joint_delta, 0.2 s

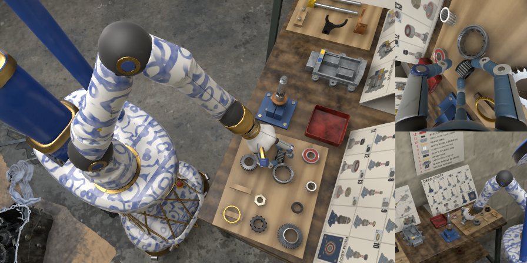R joints -61 31 -16 125 -117 16 -29, 465 307 44, 62 14 -77, -76 -17 -63, 44, tips 0 -29 147, 27 16 147, -26 15 147. Torso joints 504. Base. Camera 511 -13 919, -32 27 -91, 83 55 -13

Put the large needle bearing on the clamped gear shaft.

R500500500500500500500494t500502500i497498500m503498500 B500500500
